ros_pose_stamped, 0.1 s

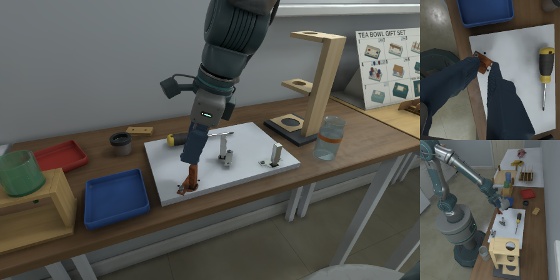R 441 45 109, 22 21 -95, 82 -57 7, 19. Base. Camera 88 210 378, 73 -43 -53, -50 -86 1
pose: {position: {x: 0.4412, y: 0.0454, z: 0.1087}, orientation: {x: -0.872, y: -0.464, z: -0.148, w: 0.041}}
gripper: {position: 0.0191}
base: {forward: 0.0000, left: 0.0000, turn_left: 0.000}

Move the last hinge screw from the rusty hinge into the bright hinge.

pose: {position: {x: 0.4429, y: 0.0557, z: 0.1105}, orientation: {x: -0.740, y: -0.658, z: -0.137, w: 0.027}}
gripper: {position: 0.0161}
base: {forward: 0.0001, left: -0.0002, turn_left: 0.000}
